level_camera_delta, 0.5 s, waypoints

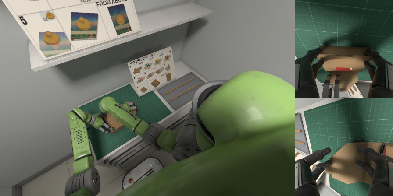R -110 743 381, 43 87 25, -70 50 -51, 62, tips 18 -39 140, 18 39 140, -18 39 140, -18 -41 140. L -286 760 305, 30 93 22, -59 0 80, 112, tips 19 64 147, 18 -64 146, -18 -64 146, -18 64 146. Base. Camera 1649, 0 82 57, 100 0 0

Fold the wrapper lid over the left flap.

R501498501500499499501t500500501i500500500m500500500r500518497 L500504500500500500499t500500500i500500500m500503500r500499500 B500500500
